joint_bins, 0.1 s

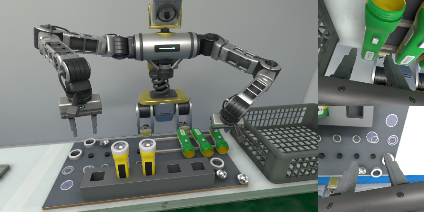R joints 113 55 -120 96 101 -86 20, 442 -325 196, -11 -10 -99, 29 -95 7, 48. L joints 69 38 -88 91 -80 104 -132, 341 190 84, -58 7 -81, -12 -99 0, 50. Torso joints 463. Base. Camera 957 -138 520, -89 10 -44, 12 99 -2

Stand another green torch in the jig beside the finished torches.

117 128 124 126 121 139 104 111 128 128 128 128 128 128 128 116 129 128 128 128
